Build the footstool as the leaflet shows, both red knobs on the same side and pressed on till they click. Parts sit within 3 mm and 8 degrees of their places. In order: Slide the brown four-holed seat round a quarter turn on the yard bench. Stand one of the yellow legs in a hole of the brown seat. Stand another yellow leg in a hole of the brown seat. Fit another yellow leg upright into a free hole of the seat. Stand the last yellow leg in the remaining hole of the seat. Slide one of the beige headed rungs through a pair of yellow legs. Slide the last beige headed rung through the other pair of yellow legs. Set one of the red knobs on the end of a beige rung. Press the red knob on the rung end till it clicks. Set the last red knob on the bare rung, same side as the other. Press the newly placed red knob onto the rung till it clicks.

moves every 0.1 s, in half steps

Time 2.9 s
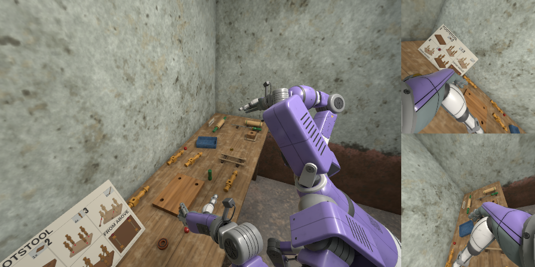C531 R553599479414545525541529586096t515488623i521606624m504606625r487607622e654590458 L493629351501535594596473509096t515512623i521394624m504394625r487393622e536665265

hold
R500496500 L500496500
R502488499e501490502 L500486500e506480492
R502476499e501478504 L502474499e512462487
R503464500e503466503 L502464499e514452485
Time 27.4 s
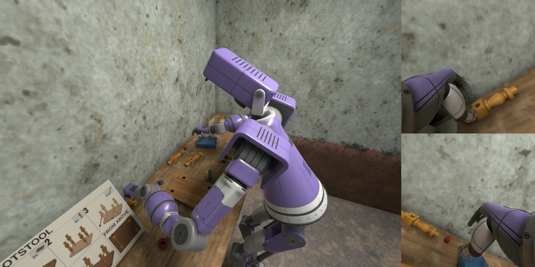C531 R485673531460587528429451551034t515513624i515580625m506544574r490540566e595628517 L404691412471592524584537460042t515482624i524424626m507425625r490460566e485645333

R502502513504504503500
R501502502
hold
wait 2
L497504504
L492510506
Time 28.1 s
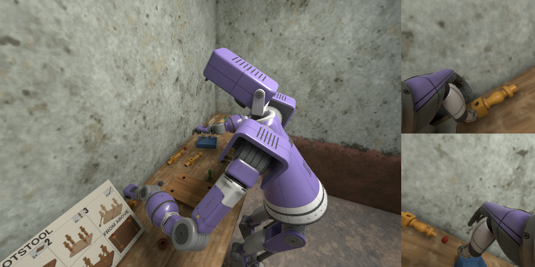C531 R485674532460587529430450551034t515513624i515580625m506544574r490540566e595629517 L403692412470592524584537461042t515482624i524424626m507425625r490460566e486646334

L487518511
L487524513498502501500
L488528513
L489526510500500500500
L494524505
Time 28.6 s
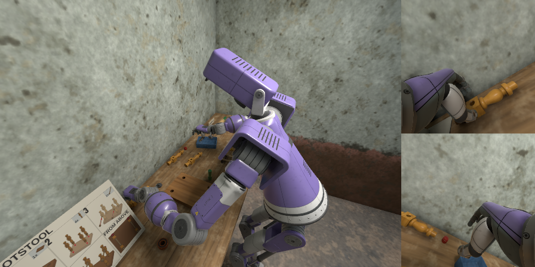C531 R485674532460587529430450551034t515513624i515580625m506544574r490540566e595629517 L400698415470592524584537460042t515482624i524424626m507425625r490460566e485648339

L497522504
L498520501
L500516500t500497501i500503500m500502501
L500512500t500495501i500506500m500504501
L500506500t500495500m500505500
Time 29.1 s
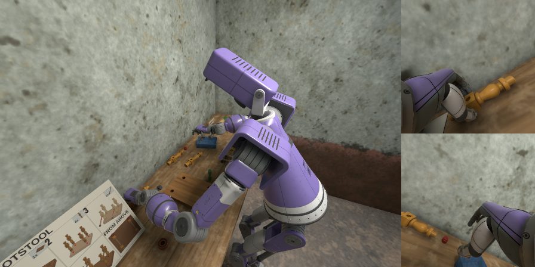C531 R485674532460587529430450551034t515513624i515580625m506544574r490540566e595629517 L400702416470592524584537460038t515480625i524427626m507427626r490460566e485649342

L500502500t500494500i500506500m500506500
Lt500499500i500501500m500506500
Lt500498499i500502499m500501499
Lt501490498i499505499m500503498r500500498
Lt501481495i499509498m499507497r500500497
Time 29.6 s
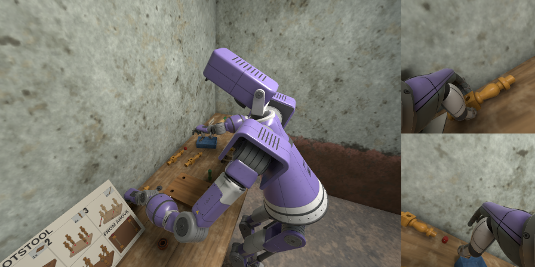C531 R485674532460587529430450551034t515513624i515580625m506544574r490540566e595629517 L400703416470592524584537460031t515477624i524431625m507431625r490460566e485649342

Lt502477494i499511498m499510497r500500497
Lt502479494i499511497r500500497
Lt502479494i499511497m500510497r500500497
Lr500500497
Lr500500497
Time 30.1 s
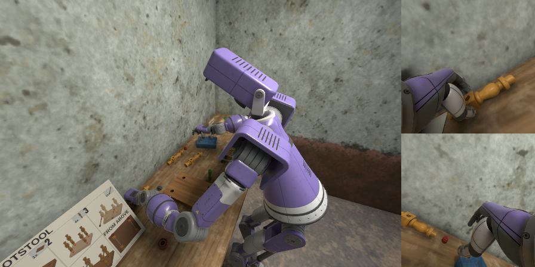C531 R485674532460587529430450551034t515513624i515580625m506544574r490540566e595629517 L400703416470592524584537460029t515476624i524432625m506432625r490460561e485649342

hold
L500496500t502478494r500499497
L502490499
L504474498
L507460496r500499499
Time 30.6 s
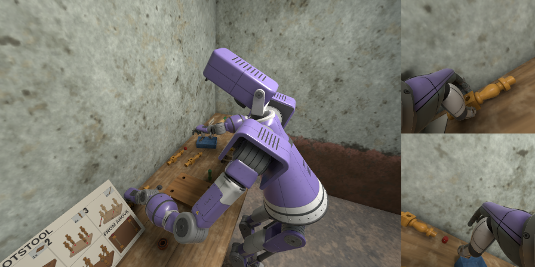C531 R485674532460587529430450551034t515513624i515580625m506544574r490540566e595629517 L400700415470592524584537460029t515476624i524432625m507432625r490459557e485649341

L513444498498502501500
L517438498495502503500
L525438505486504507500r500499499e490478476
L533444513476506510500
L541452524463510516500
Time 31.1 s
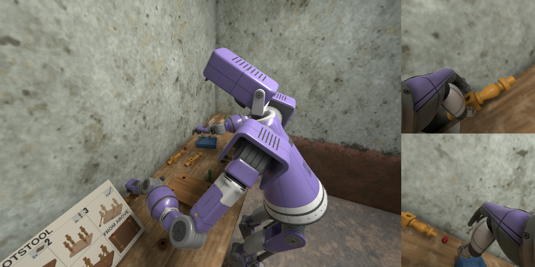C531 R485674532460587529430450551034t515513624i515580625m506544574r490540566e595629517 L406685416466593515581537454028t515476624i524432625m507432625r490457556e483644335

L547464532454512521500
L550466538448512526500
L551468539446512527500
L554468540445510528500
L555468539445506529500
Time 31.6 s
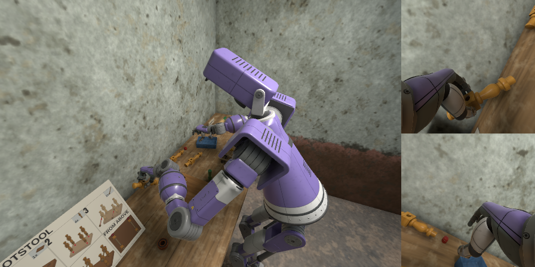C531 R485674532460587529430450551034t515513624i515580625m506544574r490540566e595629517 L418676424446582479567527431028t515476624i524432625m507432625r490457555e480645344

L559468538446502531500e487508569
L561470537446498531500
L566472534446494531500
L568478529450490529500
L572484524452484529500
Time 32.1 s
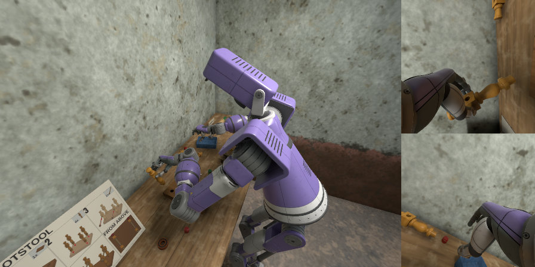C531 R485674532460587529430450551034t515513624i515580625m506544574r490540566e595629517 L433667431429546447564511424028t515476624i524432625m507432625r490457555e480648363

L577490520453480528500e537524587
L572502514461478524500e550532573
L559514506469480518500e554534556
L541522502479484512500e549530536
L524524499487490506500e543524519
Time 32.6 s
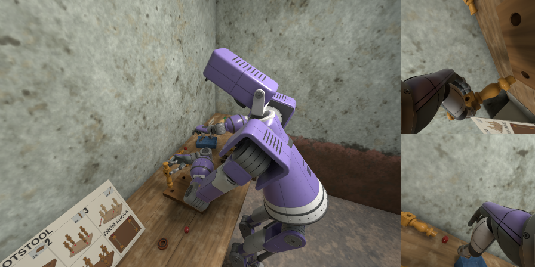C531 R485674532460587529430450551034t515513624i515580625m506544574r490540566e595629517 L450667433434512426575501434028t515476624i524432625m507432625r490457555e491656380

L511520499495496503500e530518507
L504514498498498501500e521512501
L500508500
hold
hold
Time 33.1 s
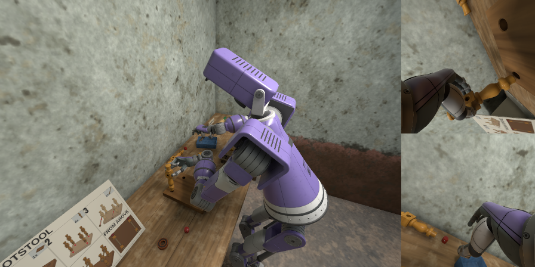C531 R485674532460587529430450551034t515513624i515580625m506544574r490540566e595629517 L452670433436509424577500436028t515476624i524432625m507432625r490457555e496658381

hold
L499502498500506500500
L499506498500512500500e506510477
L501508497503514501500
L502508499503512501500e511512477
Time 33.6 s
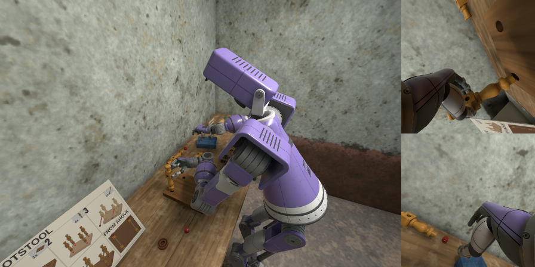C531 R485674532460587529430450551034t515513624i515580625m506544574r490540566e595629517 L451671433430510429571501430028t515476624i524432625m507432625r490457555e497660378

L500508500501508502500e508508485
L500512500
L498514501
L500518500
L500520500
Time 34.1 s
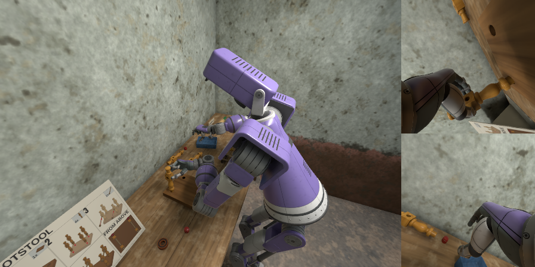C531 R485674532460587529430450551034t515513624i515580625m506544574r490540566e595629517 L451675433429509431570501428028t515476624i524432625m507432625r490457555e499661376

L500520500
L500518500
L500514500
Lt504478494
L500504500
hold
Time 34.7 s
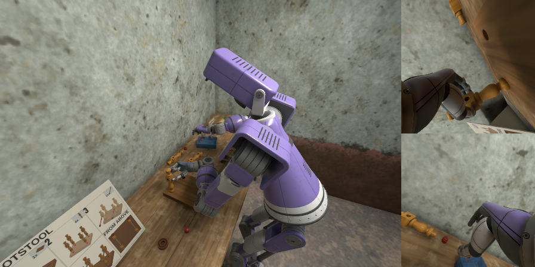C531 R485674532460587529430450551034t515513624i515580625m506544574r490540566e595629517 L451678433429509431570502428028t514476624i524432625m506432625r490457555e500662376

hold
Ri500501501m500500501
Rt500494501i502508502m500501512
Rt500485501i505513501m499512532
Rt500479499i506520499m499541546
Rt500482498i506515499m501554535
Ri504510498m501543516
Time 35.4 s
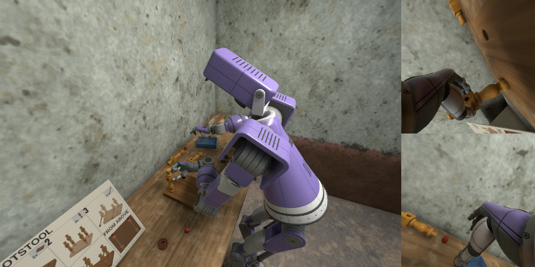C531 R485674532460587529430450551084t515492624i521602625m505581624r490540566e595629517 L451678433429509431570502428028t514476624i524432625m506432625r490457555e500662376

Rm501526502
hold
Lt506478494
R494502501500502500500 Lt503488498i499505499m500505499
R484508499501506497500 L500506500t499500500i500501500m500501500
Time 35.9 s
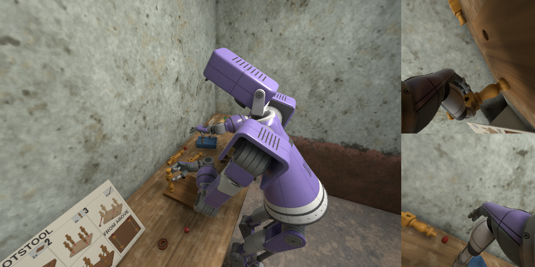C531 R485674532460587530430450551096t515488623i523606624m506606626r490540566e595629517 L451678433429509431570502428029t514476624i523432625m506432625r490457555e500662376

R467518496501510493500t500509501i500495501m500494500 Lt500501500i500499500m500499500
R447526493500514487500t500515501i500489501m500489500 Lt501501500i500498500m500498500
R428534485497514481500t500514501i501488501m500489500 Lt501501500i500497500m500497500
R411540475496514475500t500512500i501489500m500489500 Lt500502500i500497500m500497500
R402542460495510471500t500511500i500489500m500488500 L500500500t500507500i500492500m500492500r500501504
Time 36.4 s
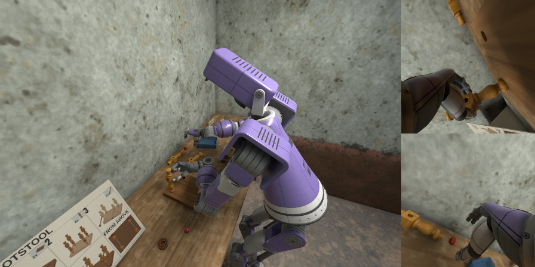C531 R470682529476592532430461560073t515505625i524592626m506593626r490540566e574641511 L451678433429509431570501428035t514479625i523429625m507429625r490457555e500662376

R401538449493504468500t500506500i500489500m500488500e361516453 L504500503t501507500i500492500m500492500r500501505
R404534438492496466500t500505500i500496500m500495500e364498452 L513498512r500501505
R408526432491490464500i500496500m500495500 L522496522r500501505
R420520430491488469500t500510499i500496499m500495499r500500499 L528486533503502496500t501495500i500501500m500502500r500502506
R430514432491486473500t499500500i500498500m500498500r500500501 L530468543506504490500t501488499i500505500m500505499r500501503
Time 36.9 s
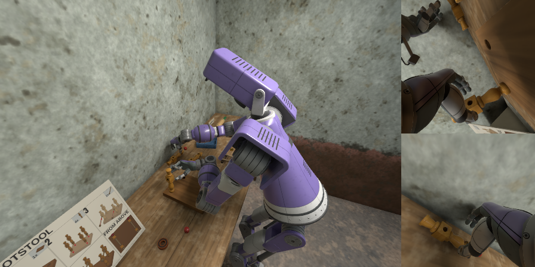C531 R447690513504597525420488559050t515515624i524580625m506580625r490540566e540641497 L455677437428510431569501428048t515484625i523421625m507422625r490459564e502662380

R449510447494486479500t500498500r500500501 L518444545511508481500t500497500i500504500m500504500r500500502
R464506464495490485500 L499424538517510471500t500493499i500504500m500504500r499500500
R481502480498494492500 L479416520522514464500t500504500i500501500m500500501r500500501e468482503
R489500492r500500499 L461420497525516461500i500499500m500499500
Rm501504500 L447434475527516460500i500499500
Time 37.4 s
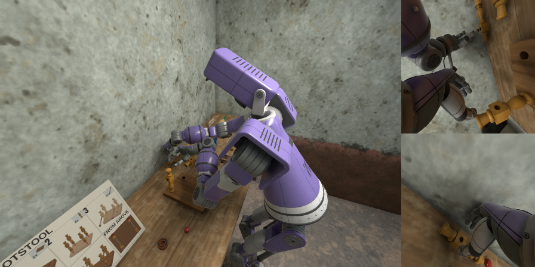C531 R440691505514596522415500553050t515513624i524580626m505577626r490540566e529638489 L454660445428540443561496421039t515479624i523426625m507426626r490460566e497659382

Rm502505500 L442450455525514461500
Rm502506500 L442468437522514464500
Rm502507499 L445482425522512467500
Rm502508499 L447492417520512468500
Rm502509499 L451500415518510469500
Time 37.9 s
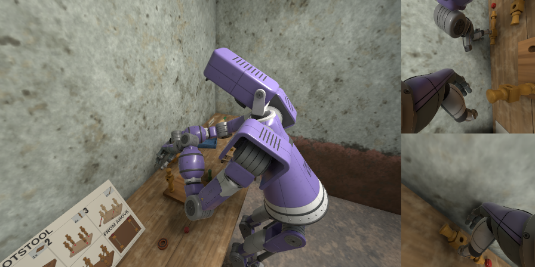C531 R440692505513597522416499554050t515513624i524580626m506576625r490540566e529638489 L440653429441571462549495413041t515481624i523425625m507425625r490460566e491657367

Rm502510500 L453506410517510471500
L457512405515510472500
R494498501499498498500m502510500 L461516399515510472500
Rm502510500 L461518394515510472500
Rm502510500 L465520394514508475500
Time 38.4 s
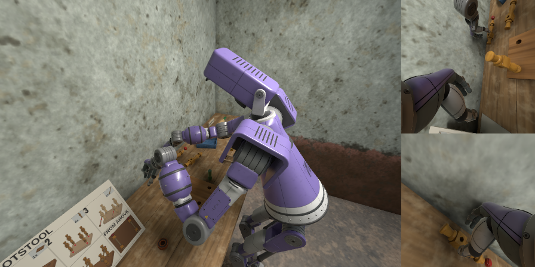C531 R440692505514597522416500554051t515513624i524580626m506579625r490540566e529638489 L430656404458588479540497408041t515481624i523425625m507425625r490460566e492655344

Rm502510500 L470520399515506477500
L476518416513506480500
Rm503510499 L483514444507504487500
L489510470503502492500
L494506487
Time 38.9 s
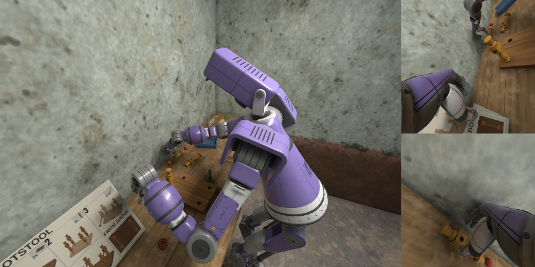C531 R440692505514597522416500554052t515513624i524580626m507580625r490540566e529638489 L425660386470595489535500406041t515481624i523425625m507425625r490460566e495652332

Rm502510499
L498502501500500500500
L498502501
hold
hold
hold
L496504500
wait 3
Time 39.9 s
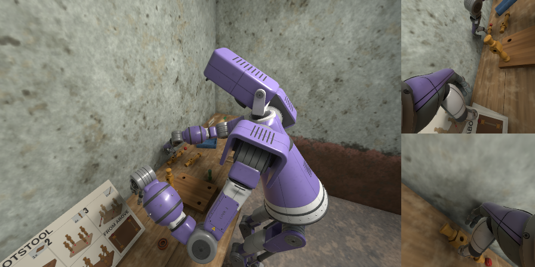C531 R440692505514597522416499554052t515513624i524580626m507580625r490540566e529638489 L425660385471595489535500406041t515481624i523425625m507425625r490460566e495652331

R493506504m502511500 L498502501
R494518505
R498534510
R501548515m501509499
R502546517m501507499
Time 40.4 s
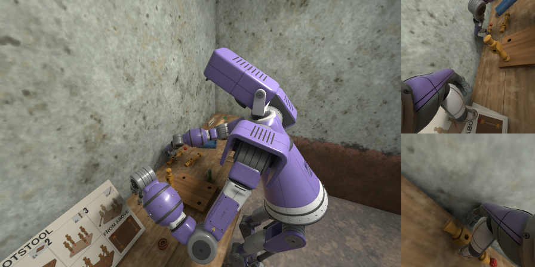C531 R441698505512597523415498553053t515513624i524580626m507583626r490540566e530640488 L425661385471595489535500406041t515481624i523425625m507425625r490460566e495652331

R501540515t500503500i500497500m500501499
R500528513t500505500i500495500m499496500
R499518512i500495500m499495500 L496502502
Rt500504500i500494500m499495500
Rt500504500i500494500m500495500
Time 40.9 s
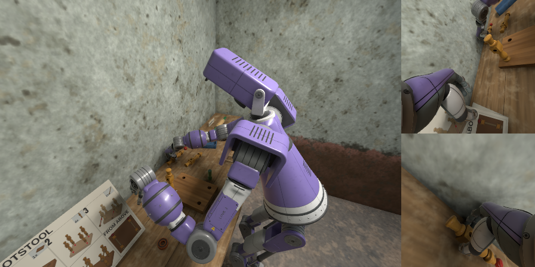C531 R441703507513597523415499553040t515519624i524573626m506575625r490540566e530641487 L424661386471595489535500406041t515481624i523425625m507425625r490460566e495652331

Rt500504500i500494500m500495500
R501502502t500504500i500494500m500495500
Rt500504500i500494500m500495500
Rt500504500i500494500m500495500
Rt500499500i500499500m500495500
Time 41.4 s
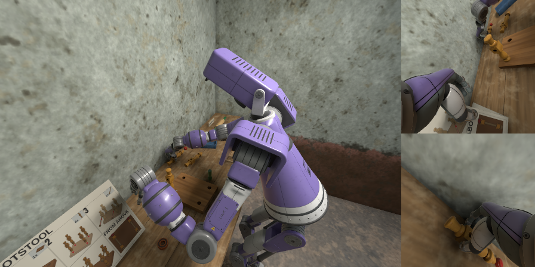C531 R441703507514597522415500553030t515522625i524566626m506567625r490540566e529640486 L425661386471595489535500406041t515481624i523425625m507425625r490460566e495652331

Rm500495500
Rt500506499i499495499m500499499
Rt501516497i499491498m500496498r500500498
R500500500t502523495i499488497m500493497r500500497
R500494500t502524493i498487496m499491496r500500497
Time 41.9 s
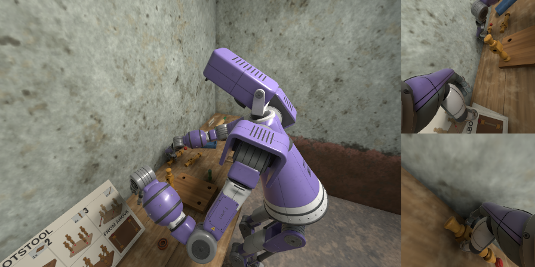C531 R441703507514597522415500553027t515523625i524565626m507566625r490540563e529640487 L425661386471595489535500406041t515481624i523425625m507425625r490460566e495652331

R500486500t502524493m499490496r500500497
R500470500r500500497
R499454498i498486496r500500497e504488522
R503436496498500501500r500501497e508484530
R507428487495498503500
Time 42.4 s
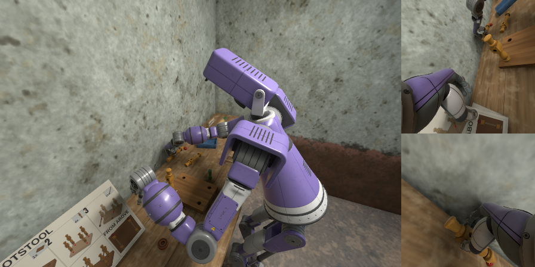C531 R442692507513597521415500553026t515524624i524565626m506566625r490541559e531639491 L424661386471595489535500406041t515481624i523425625m507425625r490460566e495652331

R515426472490494507500
R526434454485490510500t503523494r500501498
R539440434476488514500
R547446419469488518500
R555452408462486519500r500501499e564522526
